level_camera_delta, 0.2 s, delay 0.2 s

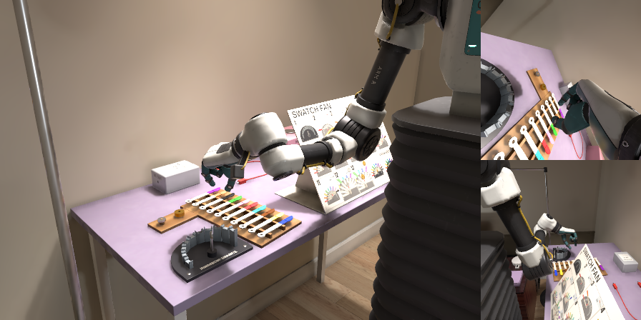R -55 385 883, -1 90 44, -92 -18 36, 14, tips 15 26 124, 15 67 125, 6 44 75, -10 40 66, -22 39 60. Base. Camera 508, 0 34 94, 100 1 0

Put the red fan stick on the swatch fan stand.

R509514499491512499501t500500500i500500500m500500500r500500500l500500500 B500500500
